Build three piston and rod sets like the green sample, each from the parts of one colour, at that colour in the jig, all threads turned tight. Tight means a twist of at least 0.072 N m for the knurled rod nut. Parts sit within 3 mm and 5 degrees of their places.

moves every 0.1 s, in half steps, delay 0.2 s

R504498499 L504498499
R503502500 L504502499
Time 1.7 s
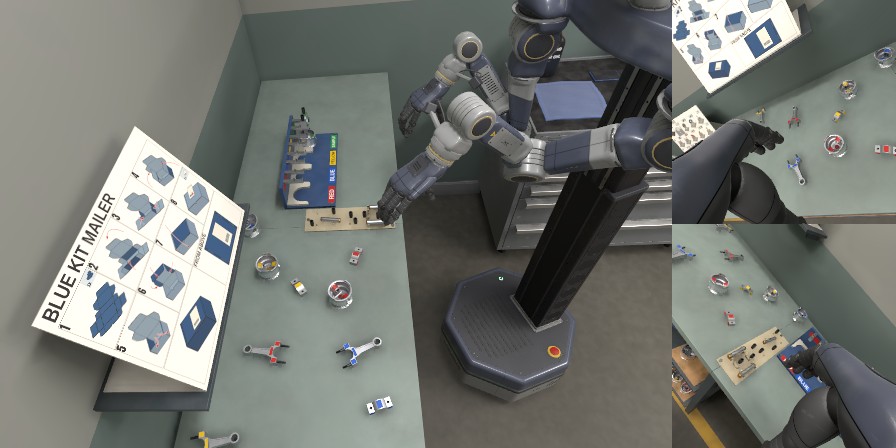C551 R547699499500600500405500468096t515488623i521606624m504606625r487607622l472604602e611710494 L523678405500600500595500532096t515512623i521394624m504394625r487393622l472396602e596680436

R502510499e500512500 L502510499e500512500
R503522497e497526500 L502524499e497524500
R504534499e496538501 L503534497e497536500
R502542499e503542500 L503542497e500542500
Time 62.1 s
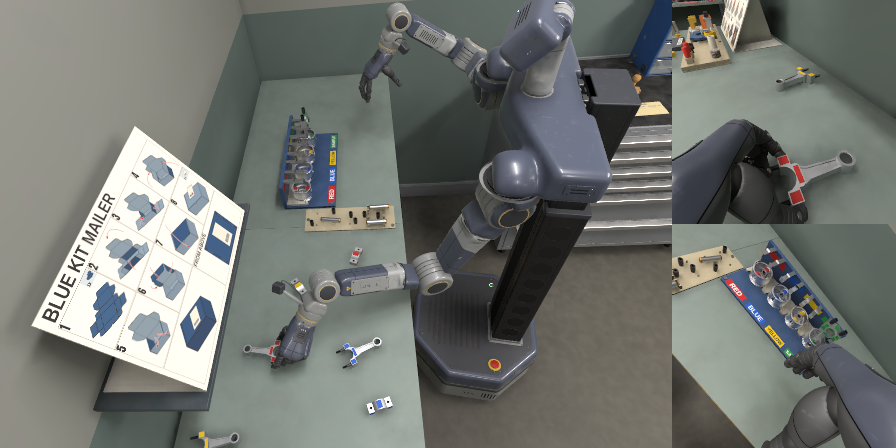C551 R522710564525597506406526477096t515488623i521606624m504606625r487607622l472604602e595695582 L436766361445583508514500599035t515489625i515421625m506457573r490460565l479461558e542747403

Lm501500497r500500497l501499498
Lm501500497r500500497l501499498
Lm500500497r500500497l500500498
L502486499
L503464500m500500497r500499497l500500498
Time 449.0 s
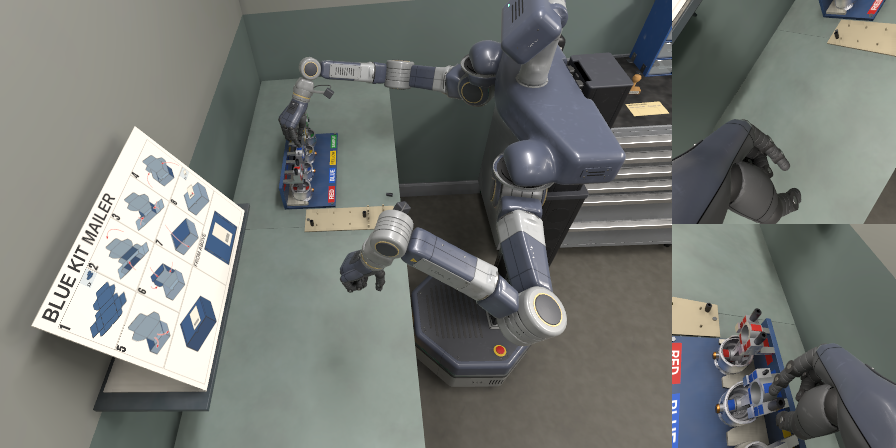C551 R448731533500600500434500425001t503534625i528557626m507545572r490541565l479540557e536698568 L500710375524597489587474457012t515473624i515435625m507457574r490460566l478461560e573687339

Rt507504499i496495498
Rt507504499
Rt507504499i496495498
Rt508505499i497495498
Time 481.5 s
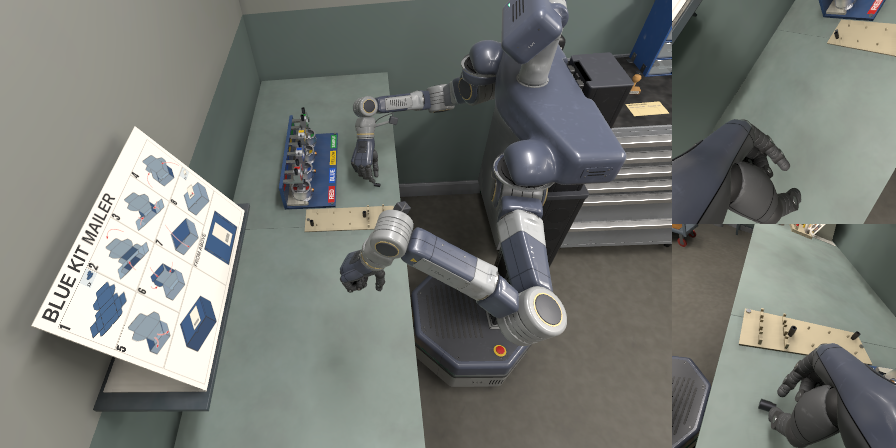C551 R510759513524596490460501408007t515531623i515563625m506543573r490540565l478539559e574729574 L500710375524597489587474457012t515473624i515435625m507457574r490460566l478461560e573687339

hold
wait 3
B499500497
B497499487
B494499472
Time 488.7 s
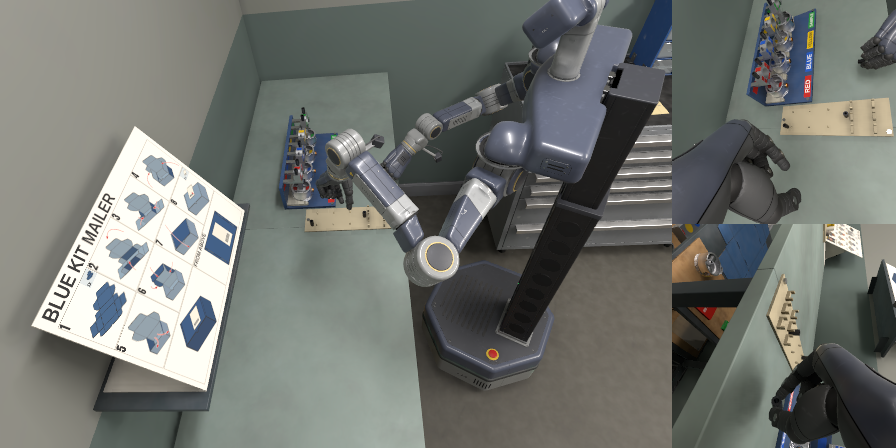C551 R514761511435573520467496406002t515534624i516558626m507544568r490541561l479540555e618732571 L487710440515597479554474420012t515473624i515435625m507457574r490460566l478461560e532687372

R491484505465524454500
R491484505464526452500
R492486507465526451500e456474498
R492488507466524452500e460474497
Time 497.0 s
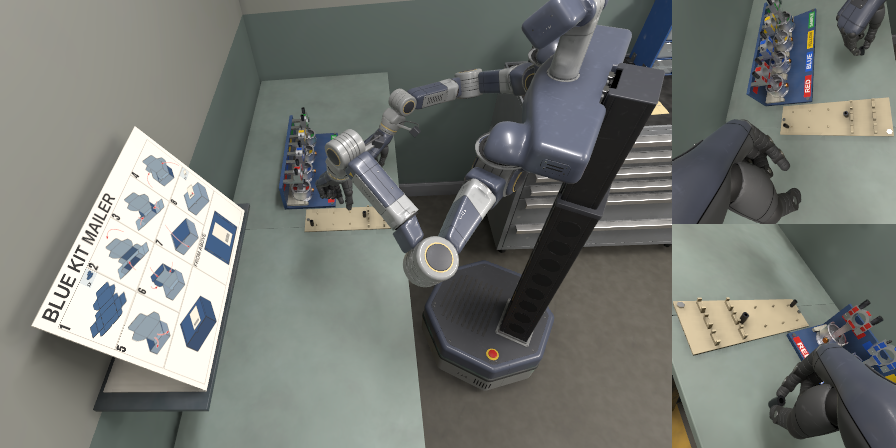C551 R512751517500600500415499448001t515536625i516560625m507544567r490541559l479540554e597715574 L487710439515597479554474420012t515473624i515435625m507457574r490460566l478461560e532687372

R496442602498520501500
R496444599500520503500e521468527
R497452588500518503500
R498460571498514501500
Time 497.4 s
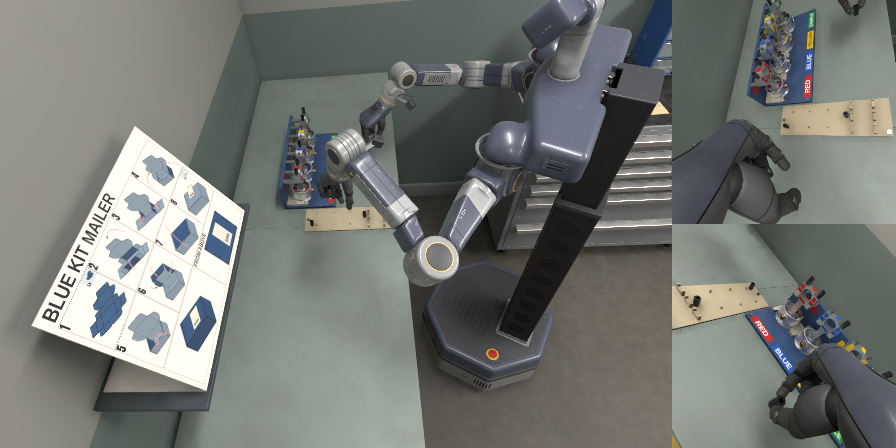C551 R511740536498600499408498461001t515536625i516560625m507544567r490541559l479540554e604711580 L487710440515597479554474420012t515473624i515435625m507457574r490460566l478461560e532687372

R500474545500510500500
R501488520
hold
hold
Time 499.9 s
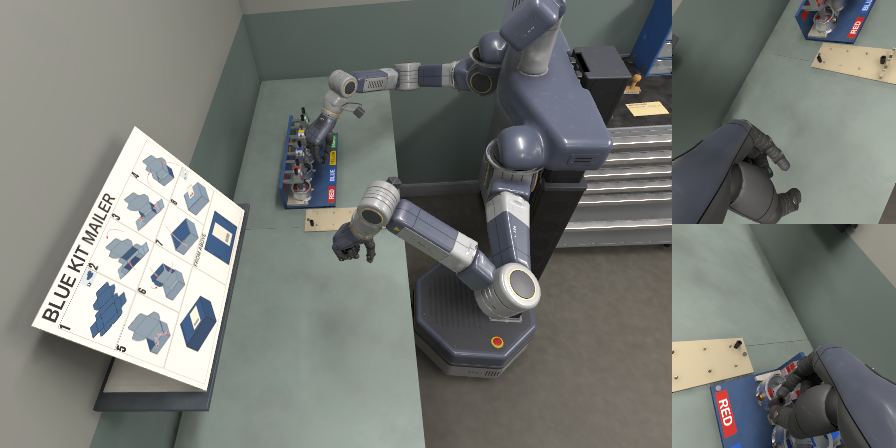C551 R469730509497600498424497435001t515536625i516560625m507544567r490541559l479540554e544706576 L496710395522597487583474450012t515473624i515435625m507457574r490460566l478461560e566687353

hold
hold
hold
hold
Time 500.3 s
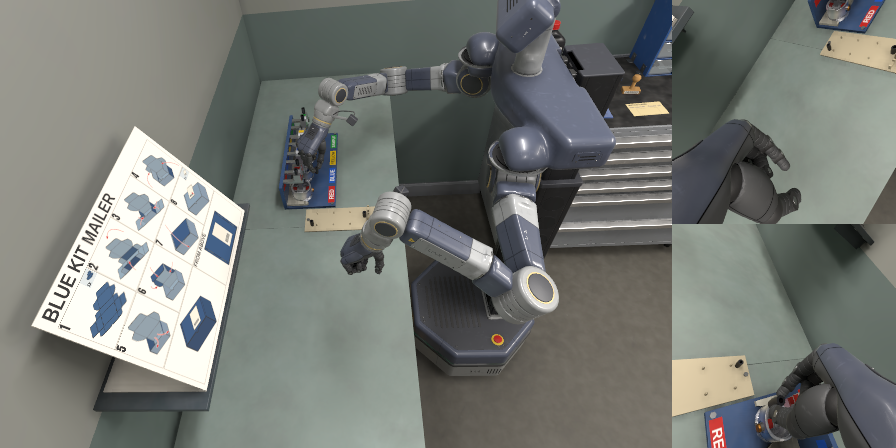C551 R464730498498600498430497429001t515536625i516560625m507544567r490542559l479540553e533706572 L500710387523597489586474457012t515473624i515435625m507457574r490460566l478461560e574687351

hold
hold
hold
hold
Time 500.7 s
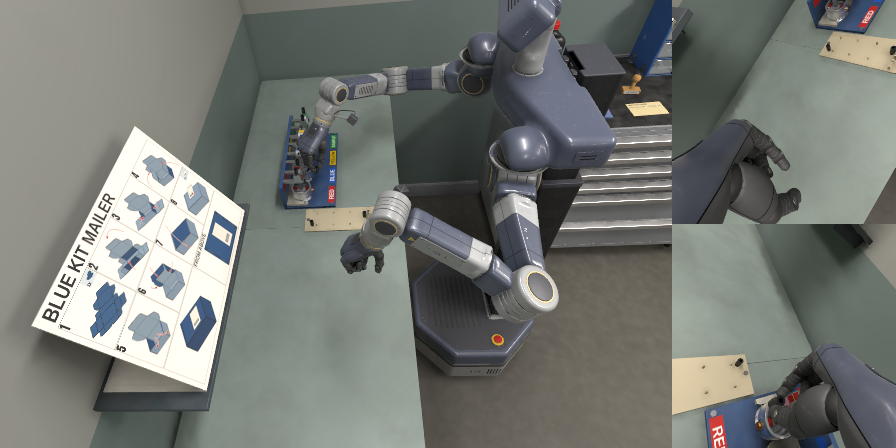C551 R464730498497600498430497429001t515536625i516560625m507544567r490542559l479540553e533706572 L500710387523597489586474457012t515473624i515435625m507457574r490460566l478461560e573687351

R490492519
R475486541500502500500
R457480564500504500500
R448476580502504499500
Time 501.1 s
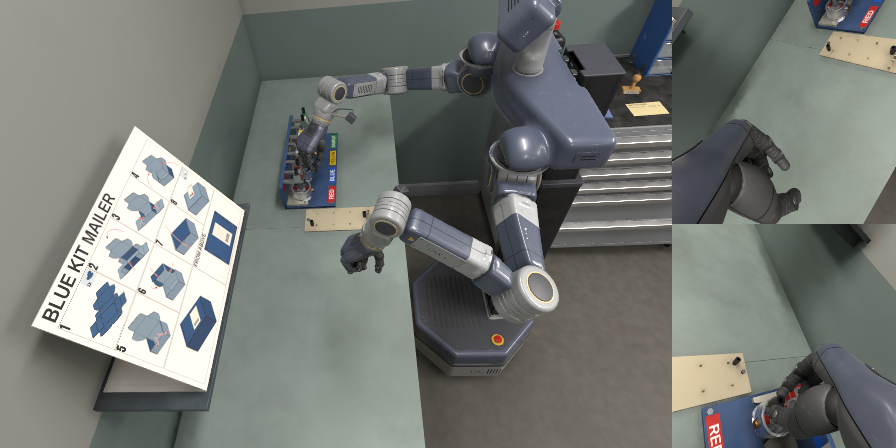C551 R463729499497600498430497429001t516536625i516560625m507544567r490542559l479540553e533705572 L500710387523597489586474457012t515473624i515435625m507457574r490460566l478461560e573687351

R446474587503504500500
R451482577501504502500e493472504
R470504550
R489522523
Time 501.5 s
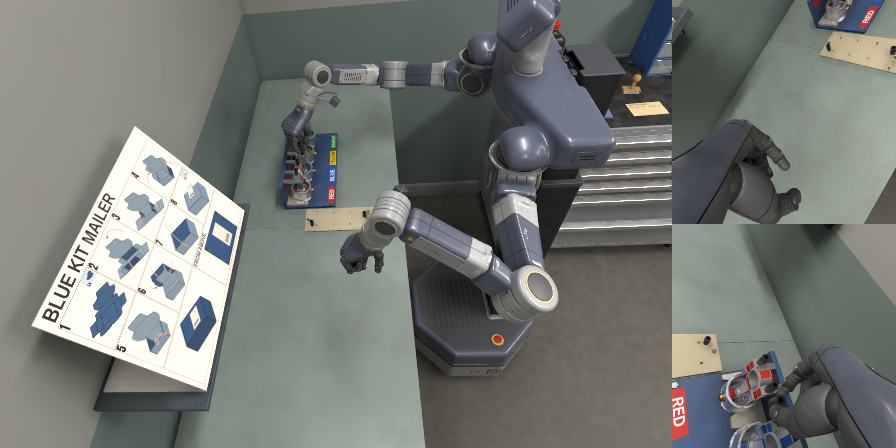C551 R451724517498600499427498431001t516536625i516560625m507544567r490542559l479540553e532701573 L500710387523597489586474457012t515473624i515435625m507457574r490460566l478461560e573687351

R500520506
hold
R503500500
hold
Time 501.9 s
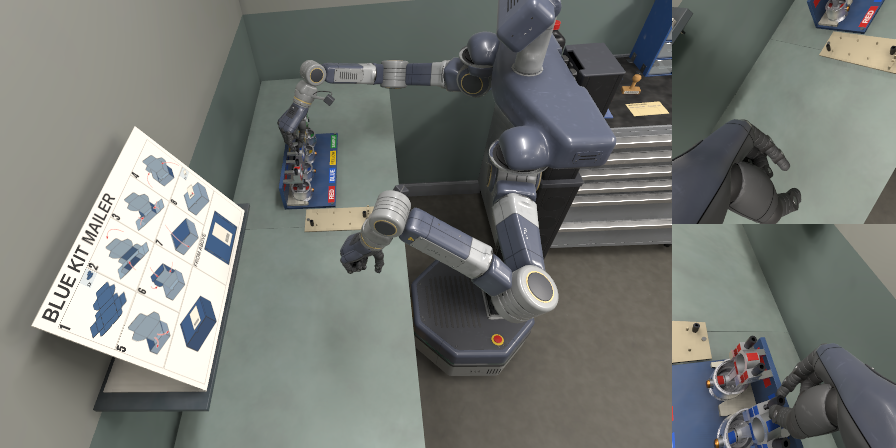C551 R448727522498600499427497432001t516536625i516560625m507544567r490542559l479540553e533701574 L500710387523597489586474457012t515473624i515435625m507457574r490460566l478461560e573687351

hold
R503504500502502499500
R504508502
R504510502
R503510503t500507498
R501510502
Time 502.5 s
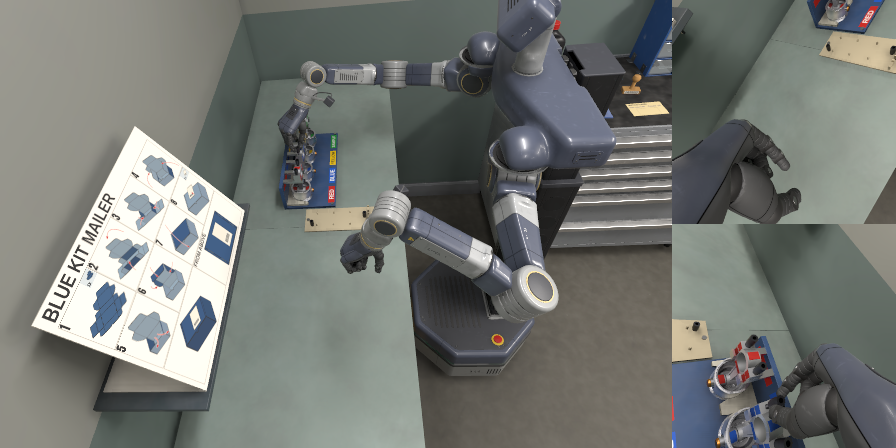C551 R448728522498600500426498432001t516536625i516560625m507544567r490542559l479540553e533701574 L500710387523597489586474457012t515473624i515435625m507457574r490460566l478461560e573687351

hold
R503500500t500506498i501495499
Ri501494499
Rt500505498i501495499r500500501
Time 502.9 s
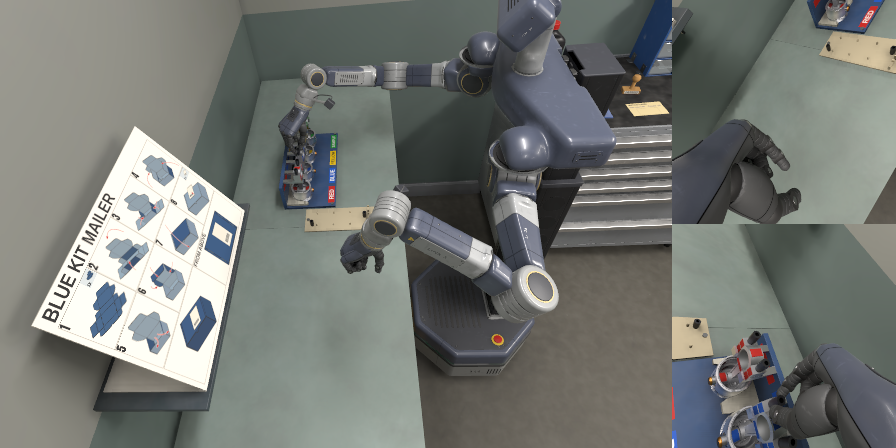C551 R448730522498600500426498432001t515536625i516560625m507544567r490542559l479540553e533702574 L500710387523597489586474457012t515473624i515435625m507457574r490460566l478461560e573687351

Rm500500501
Rt500499500i500502500m500500502l500500501
Rt500496500i500505500m500500503r500500502l500500502
Rt497496500i503504500m500500503l500499503
Rt492499500i507501500m500500503r500499503
Rt489503500i510497500l501500502
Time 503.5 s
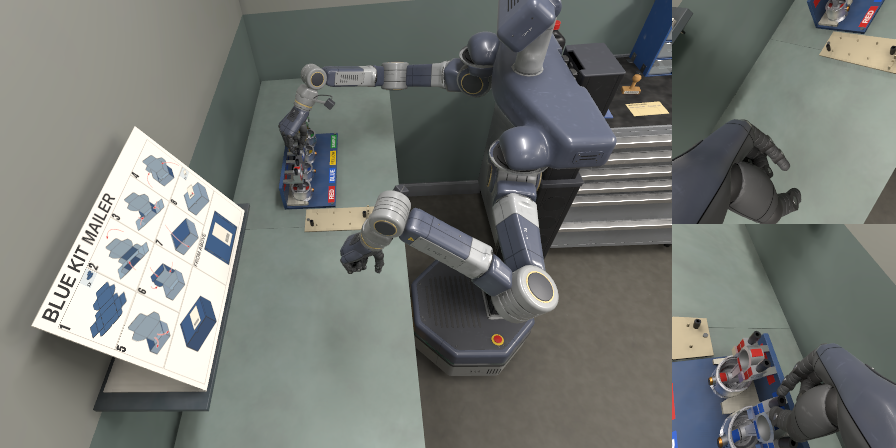C551 R448730522498600500426498432005t515534625i516563626m507544569r490542561l478540555e533702574 L500710387523597489586474457012t515473624i515435625m507457574r490460566l478461560e573687351

Rt490506500i509495500m500500502r500500502
Rt496507500i504494500
Rt502508500i499493499r500500501l500500501
Rt507508499i496492498m500500501r500500501
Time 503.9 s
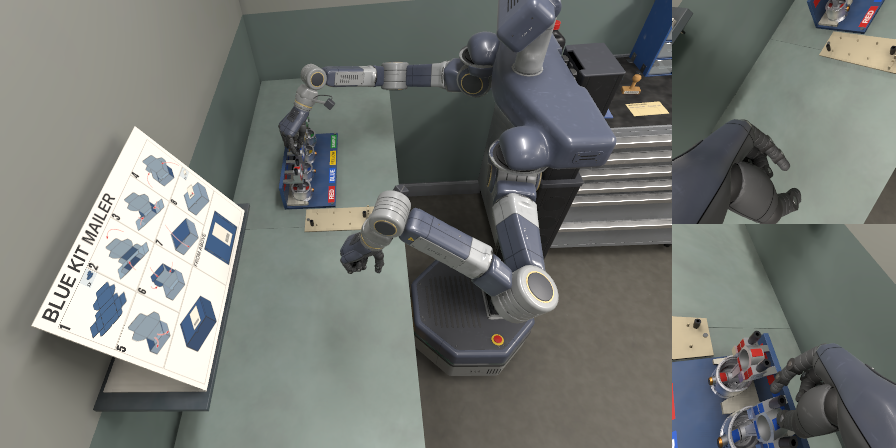C551 R448731522498600500426498432001t503536625i527560626m507544572r490541563l479540557e533702574 L500710387523597489586474457012t515473624i515435625m507457574r490460566l478461560e573687351

Rt508505500i496494499
Ri497496499l500500501
Ri497497499r500500501
Rt506504499i497497498m500501501
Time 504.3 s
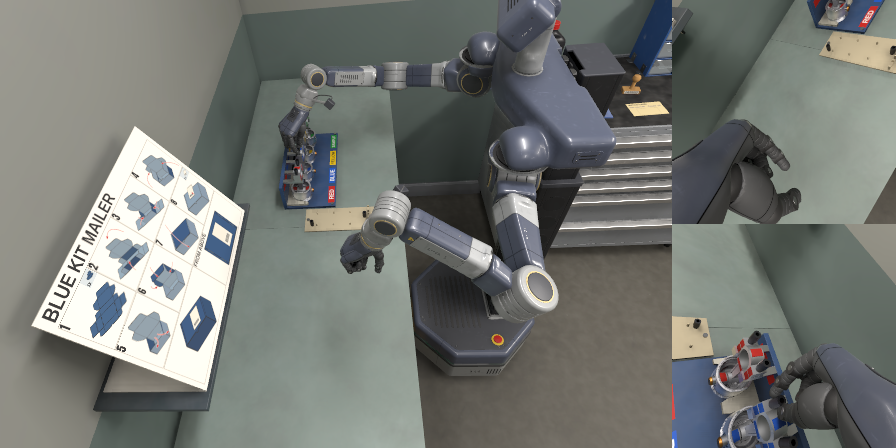C551 R448730522498600500426498432000t506540625i524556626m507544573r491541564l479540558e533702574 L500710387523597489586474457012t515473624i515435625m507457574r490460566l478461560e573687351

Rt507504498i496497498
Rt508504498i496496498
Rt508504498i496495498
Rt508505498i496495498
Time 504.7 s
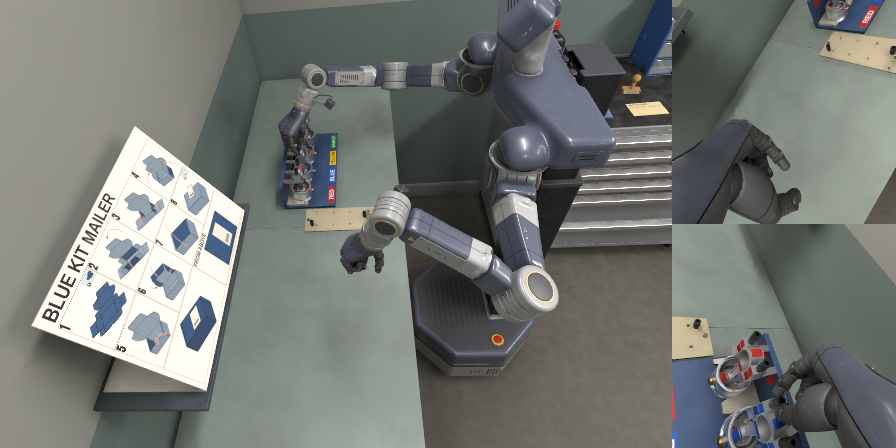C551 R448730522498600500426498432000t508538625i521558626m507544574r491541565l479540559e533702574 L500710387523597489586474457012t515473624i515435625m507457574r490460566l478461560e573687351

Rt507507498
Rt504500500i498501500
Rt502498500i499503500
Rt502496500i499505500
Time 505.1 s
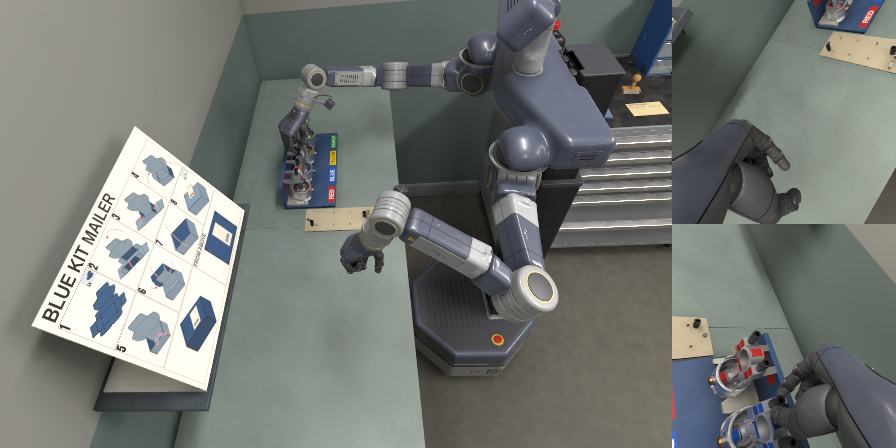C551 R448731522498600500426498432001t514536625i516559626m507545574r491541565l479540559e533702574 L500710387523597489586474457012t515473624i515435625m507457574r490460566l478461560e573687351

Rt500496500i501504500
Rt494498500i505502500
Rt490502500i510498500
Rt488506500i511495500
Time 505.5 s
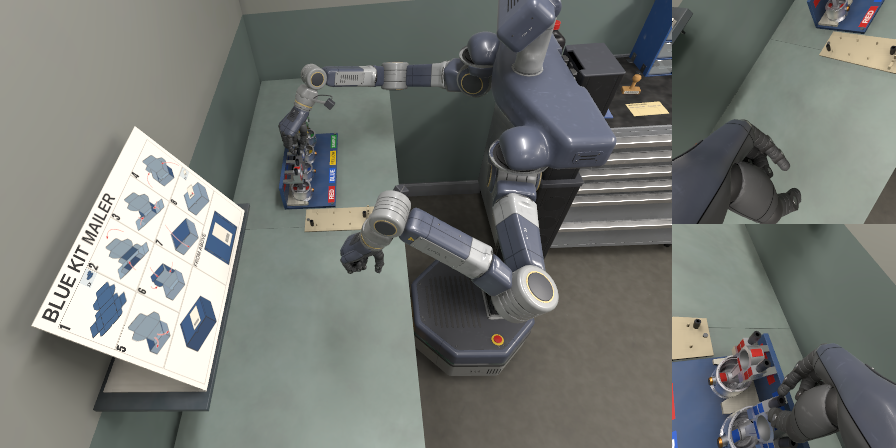C551 R448730522498600500426498432007t515532625i516564626m507545574r491541565l479540559e533702574 L500710387523597489586474457012t515473624i515435625m507457574r490460566l478461560e573687351

Rt493507500i507494500
Rt499508499i501493499
Rt505508499i497492499
Rt507508499i496492498
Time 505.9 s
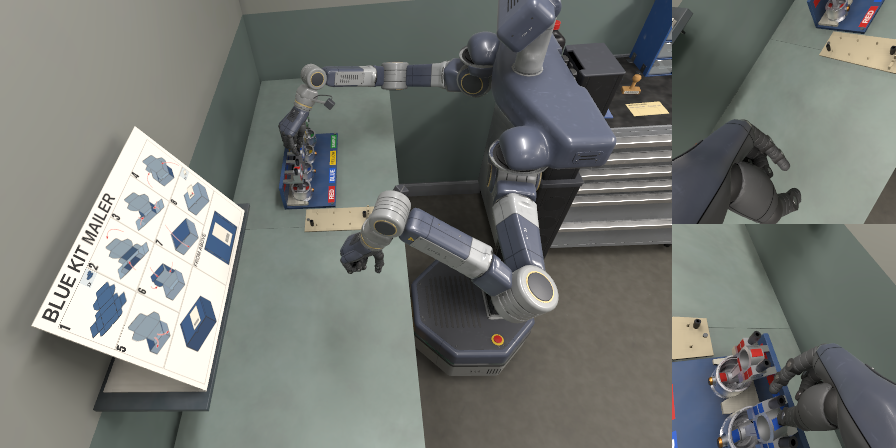C551 R448730522498600500426498432000t503537625i527559626m507545574r491541565l479540559e533702574 L500710387523597489586474457012t515473624i515435625m507457574r490460566l478461560e573687351

Rt506504500i496496499
Rt506503500
Rt507503499
Rt507503499i497497498
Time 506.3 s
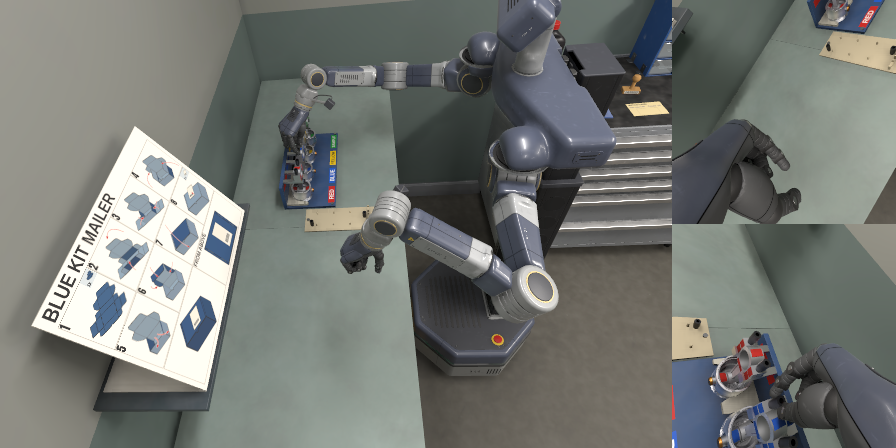C551 R448730522498600500426498432000t506541625i524556626m507545574r491541565l479540559e533702574 L500710387523597489586474457012t515473624i515435625m507457574r490460566l478461560e573687351

Rt508504498i496497498
Rt508504498i495496498
Rt508505498i496495498
Rt507506498
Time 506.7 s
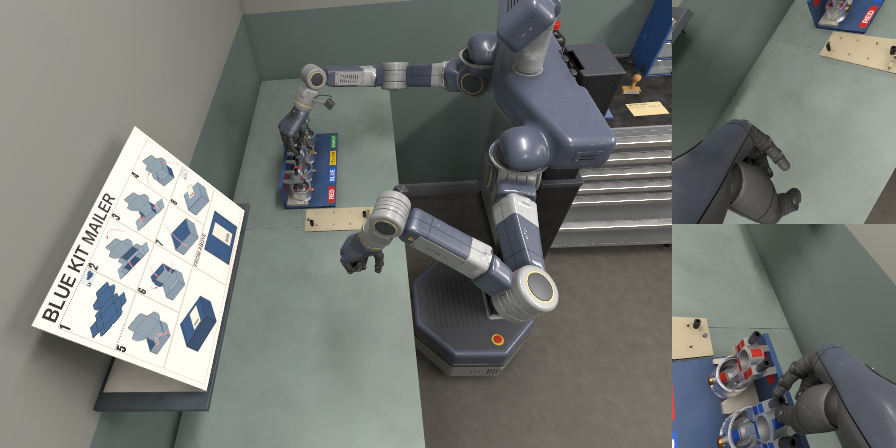C551 R448731522498600500426498432000t509538625i520559626m507545574r491541565l479540559e533702574 L500710387523597489586474457012t515473624i515435625m507457574r490460566l478461560e573687351

Rt507507498i499494498
Rt503499500i498502500
Rt503496500i499505500
Rt501496500i499505500
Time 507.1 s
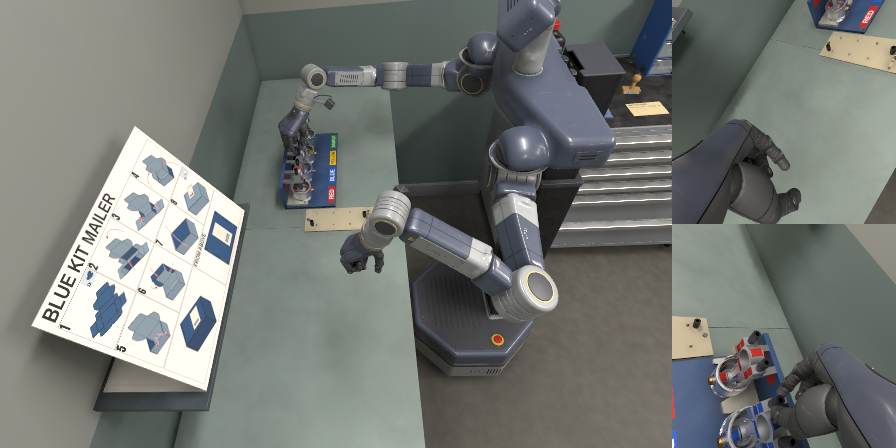C551 R448731522498600500426498432001t514536625i516559625m507545574r491541565l479540559e533702574 L500710387523597489586474457012t515473624i515435625m507457574r490460566l478461560e573687351

Rt497497500i503503500
Rt491500500i508500500
R501500502t488504500i511496500
Rt490506500i510495500
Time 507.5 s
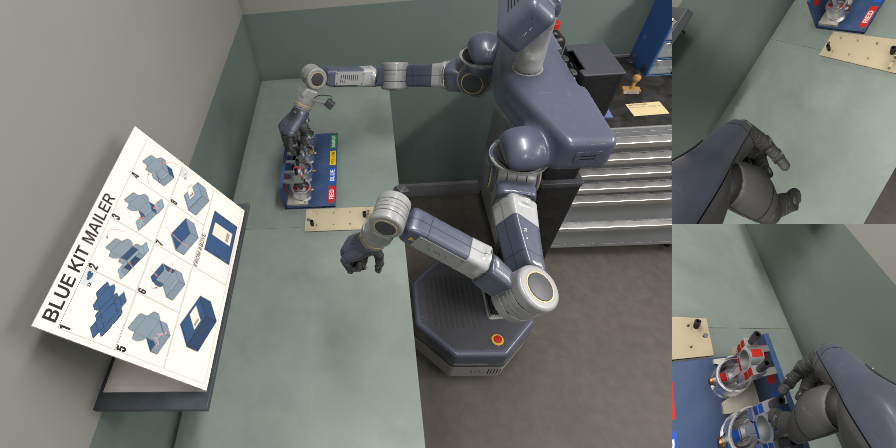C551 R448730522498600500426498432007t515532625i516564625m507545574r491541565l479540559e533702574 L500710387523597489586474457012t515473624i515435625m507457574r490460566l478461560e573687351

Rt496507500i504494500
Rt503508499i498493499
Rt507509499i495492498
Rt507505500
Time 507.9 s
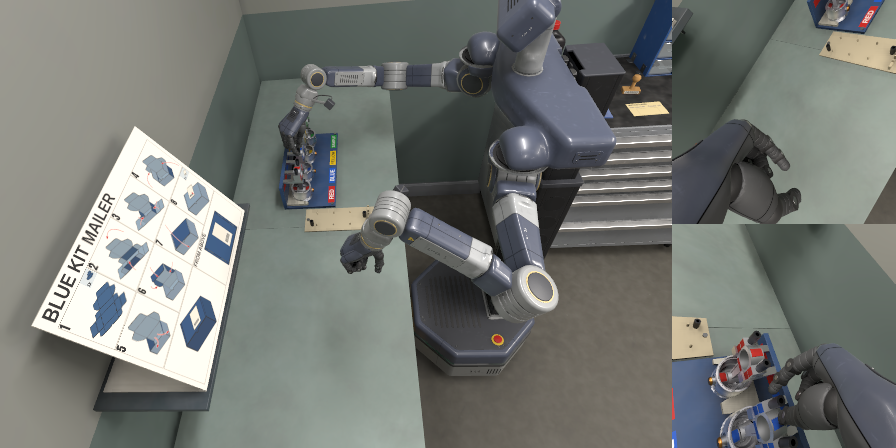C551 R448731522498600500426498432000t503538625i528558626m507545574r491541565l479540559e533702573 L500710387523597489586474457012t515473624i515435625m507457574r490460566l478461560e573687351

Rt506503500i497496499
Rt506503499i497496499
Rt507503499i497496499
Ri496496498
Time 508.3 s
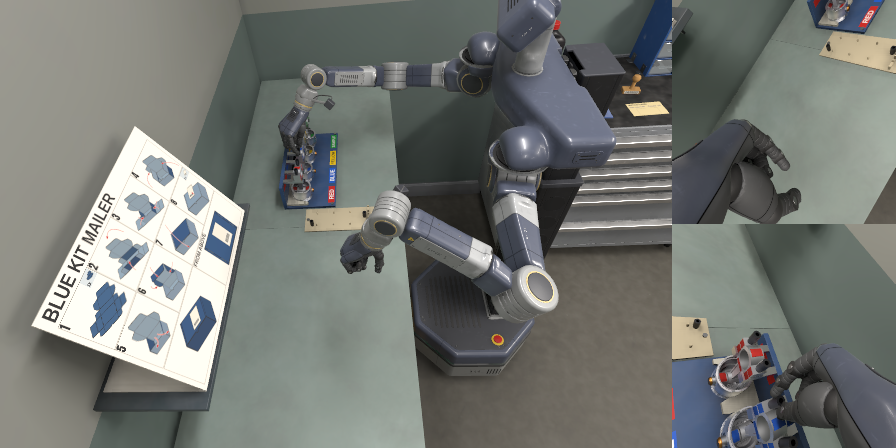C551 R448731522498600500426498432000t506540625i524557626m507545574r491541565l479540559e533702573 L500710387523597489586474457012t515473624i515435625m507457574r490460566l478461560e573687351

Rt508504498i496496498
Rt509505498i496496498
Ri497495498
Rt507506498
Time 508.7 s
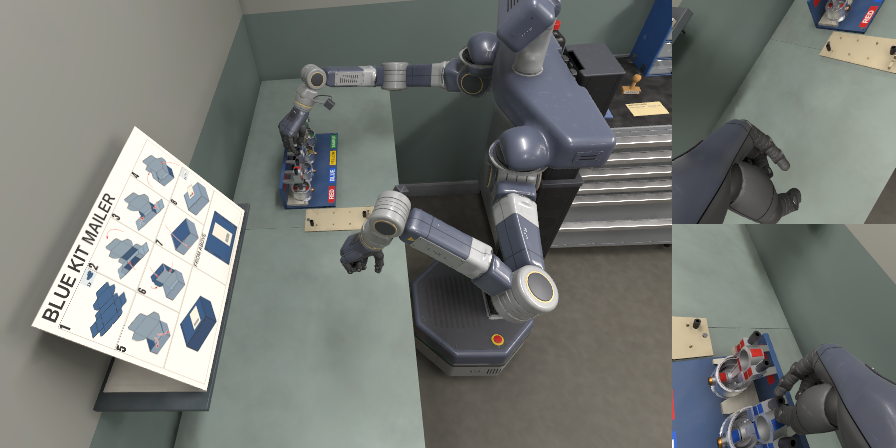C551 R448731522498600500426498432000t509538625i519558626m507545574r491541565l479540559e533702573 L500710387523597489586474457012t515473624i515435625m507457574r490460566l478461560e573687351

Rt504499500i498501500
Rt503497500i499504500
Rt502495500i499506500
Rt499497500i501504500
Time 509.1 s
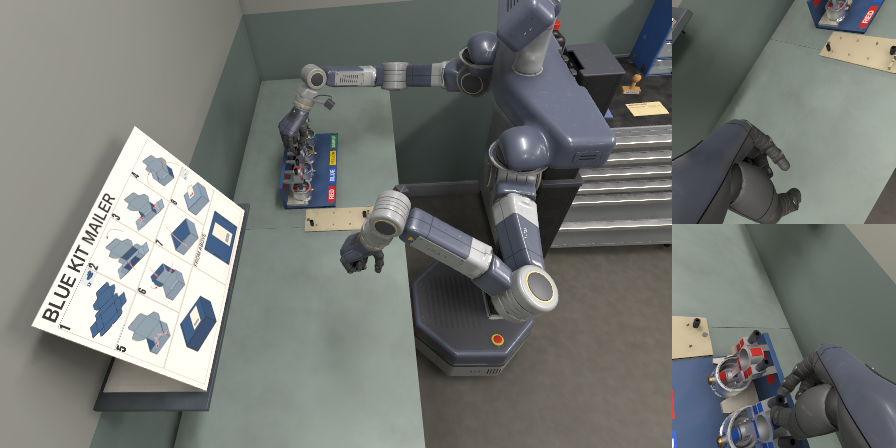C551 R448731522498600500426498432001t514536625i516559626m507545574r491541565l479540559e533702574 L500710387523597489586474457012t515473624i515435625m507457574r490460566l478461560e573687351

Rt493499500i506502500
Rt489503500i510497500
Rt489506500i511495500
Rt494507500i506494500
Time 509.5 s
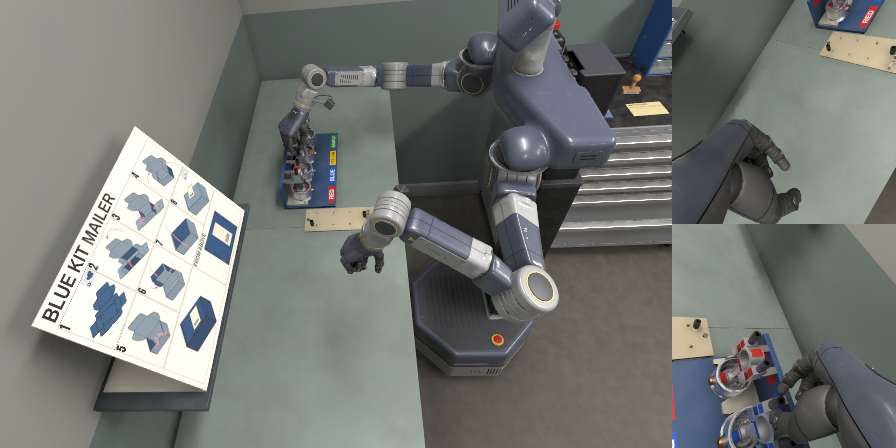C551 R448731522498600500426498432008t511532625i519564626m507545574r491541565l479540559e533702573 L500710387523597489586474457012t515473624i515435625m507457574r490460566l478461560e573687351

Rt500508499i500493499
Rt506509499i496492499
Rt507508499i496492498
Rt506503500i497496499
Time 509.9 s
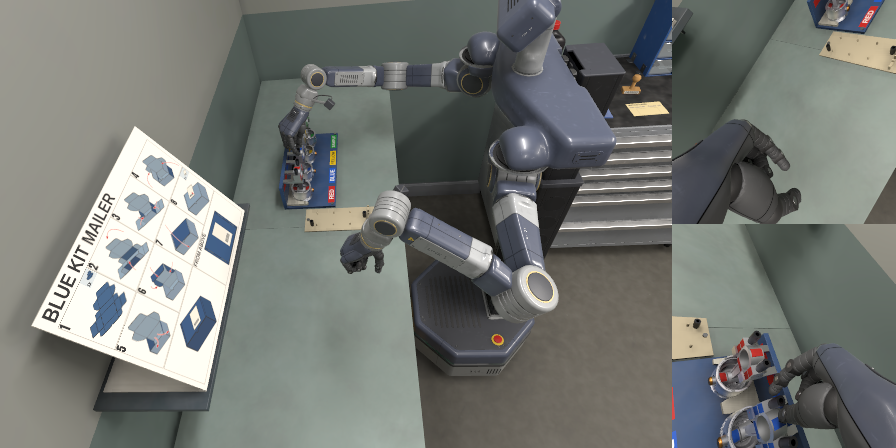C551 R448731522498600500426498432000t504540625i526557625m507545574r491541565l479540559e533702573 L500710387523597489586474457012t515473624i515435625m507457574r490460566l478461560e573687351

Rt506503500
Rt507502499i497497498
Ri496497498
Rt508503498i496497498
Rt508504498i496496498
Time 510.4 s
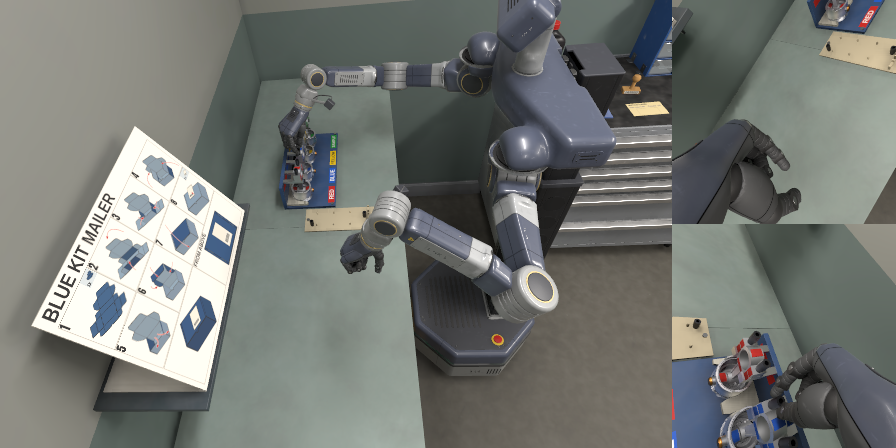C551 R448731522498600500426498432000t507540625i523556626m507545574r491541565l479540559e533702573 L500710387523597489586474457012t515473624i515435625m507457574r490460566l478461560e573687351

Rt508505498i496495498
Rt508506499
hold
Rt503498500i499503500
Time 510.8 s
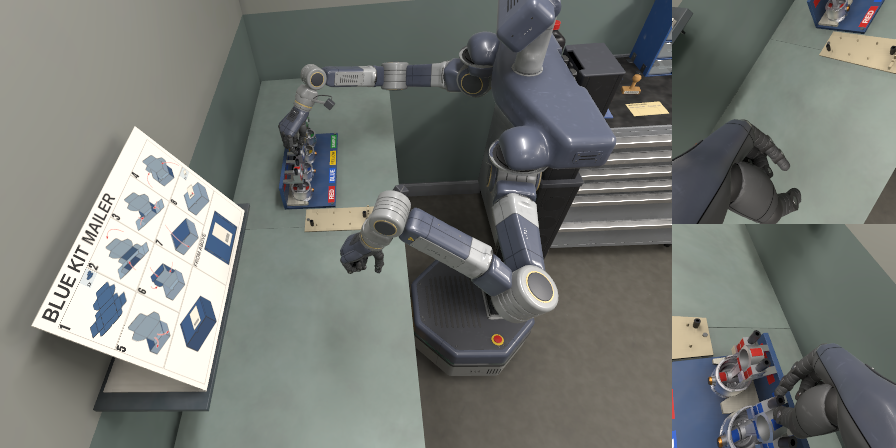C551 R448731522498600500426498432000t511537624i518559625m507545574r491541565l479540559e533702573 L500710387523597489586474457012t515473624i515435625m507457574r490460566l478461560e573687351

Rt502495500i499506501
Rt501495499i500505500
Rt496498500i504503500
Rt491502500i509499500
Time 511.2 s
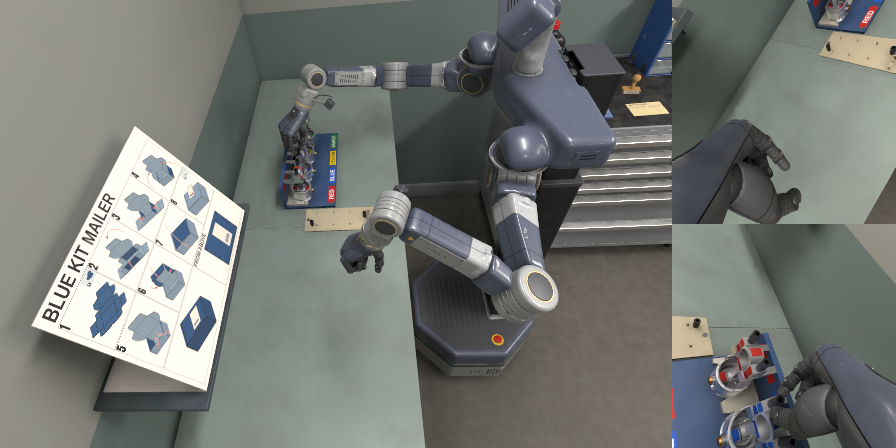C551 R448731522498600500426498432003t514535625i516560625m507545574r491541565l479540559e533702574 L500710387523597489586474457012t515473624i515435625m507457574r490460566l478461560e573687351

Rt488505500i511496500
Rt491507500i508494500
Rt498507500i503493500
Rt504508499i498492499
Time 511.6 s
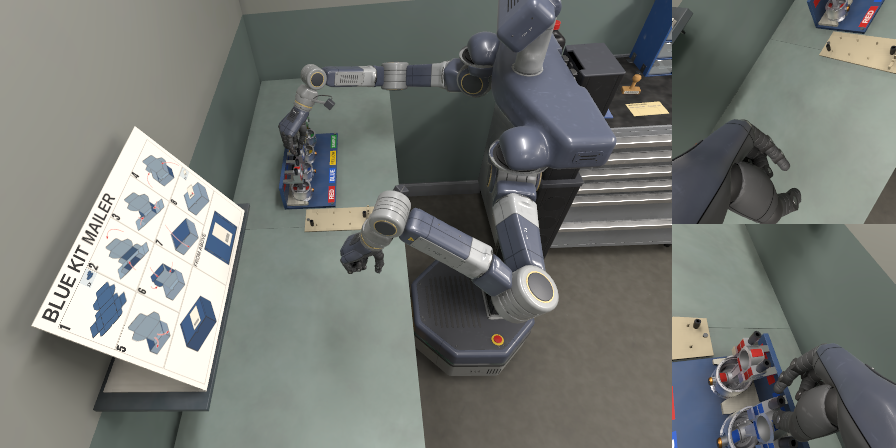C551 R448731522498600500426498432005t507534625i524563626m507545574r491541565l479540559e533702573 L500710387523597489586474457012t515473624i515435625m507457574r490460566l478461560e573687351

Rt507508499i495492498
Rt507505500i496495499
Rt506503500i497497499
Rt506503499i497497498
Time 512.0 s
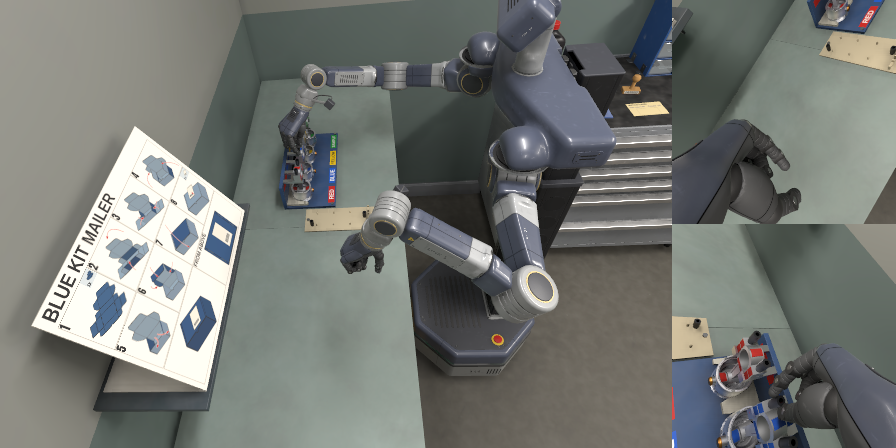C551 R448731522498600500426498432000t505541625i525555625m507545574r491541565l479540559e533702573 L500710387523597489586474457012t515473624i515435625m507457574r490460566l478461560e573687351

Rt507503499i497497498
Rt507503498i496496498
Rt508504498i496496498
Rt508505498i496495498
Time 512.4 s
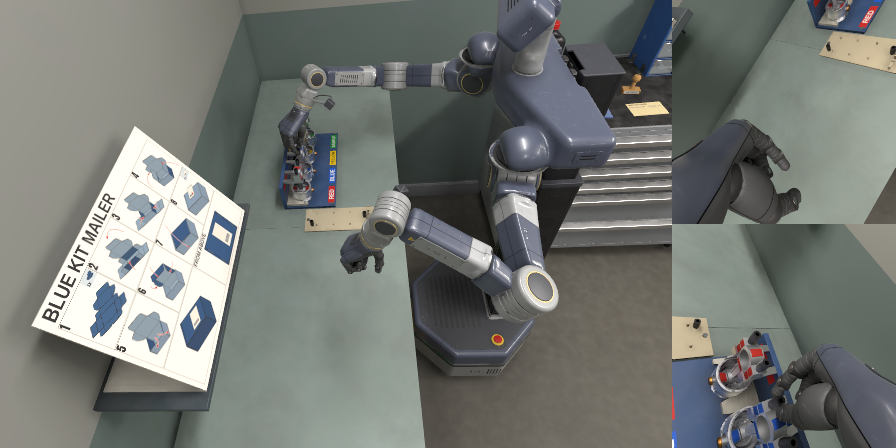C551 R448731522498600500426498432000t507539625i522557625m507545574r491541565l479540559e533702573 L500710387523597489586474457012t515473624i515435625m507457574r490460566l478461560e573687351

Rt508506498i497495498
hold
Rt505499500i499502500
Rt503496500i499505500
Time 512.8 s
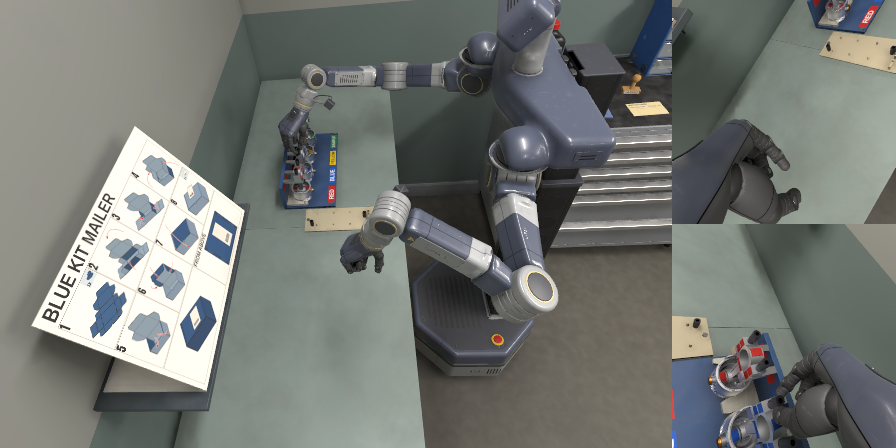C551 R448731522498600500426498432000t512537625i517559625m507545574r491541565l479540559e533702573 L500710387523597489586474457012t515473624i515435625m507457574r490460566l478461560e573687351

Rt503495500i499506500
Rt498497500i502504500
Rt492500500i507501500
Rt488504500i511496500
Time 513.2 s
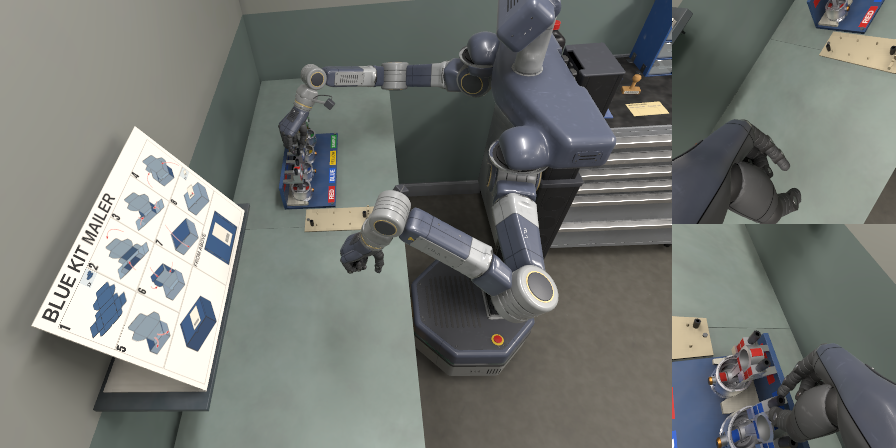C551 R448731522498600499426498432006t515533625i515563625m507545574r491541565l479540559e533702574 L500710387523597489586474457012t515473624i515435625m507457574r490460566l478461560e573687351

Rt489506500i510494500
Rt495507500i505494500
Rt502508499i499493499
Rt507509499i496492499
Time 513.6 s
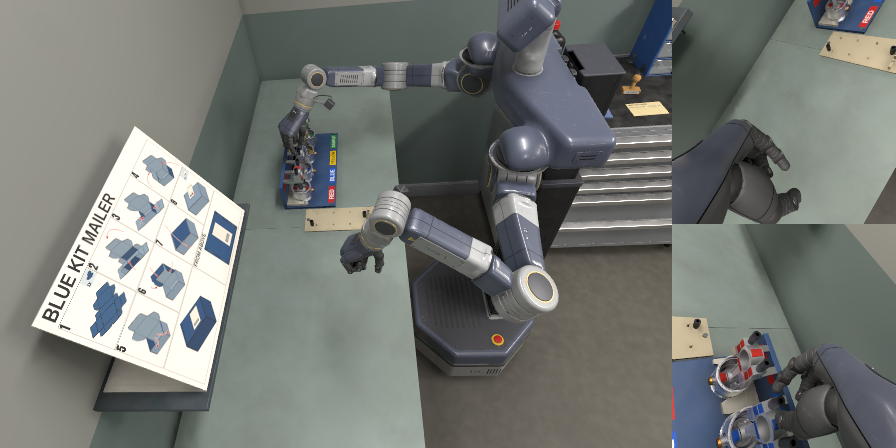C551 R448731522498600500426498432003t504535625i526561625m507545574r491541565l479540559e533702573 L500710387523597489586474457012t515473624i515435625m507457574r490460566l478461560e573687351

Rt508505500i496494499
Ri497496499
Rt506502500i497497499
Rt506503499i497497498
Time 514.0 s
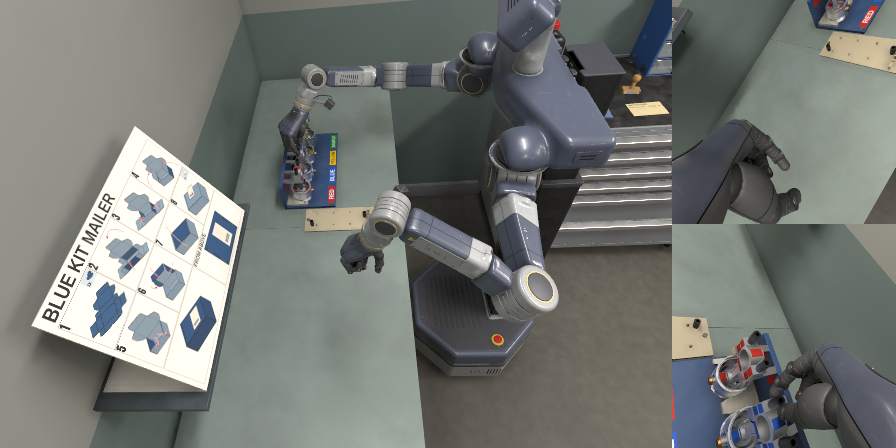C551 R448731522498600500426498432000t506541625i525556626m507545574r491541565l479540559e533702573 L500710387523597489586474457012t515473624i515435625m507457574r490460566l478461560e573687351

Rt507503498i496497498
Rt508503498i496496498
Rt508504498i496496498
Rt508506498i497495498
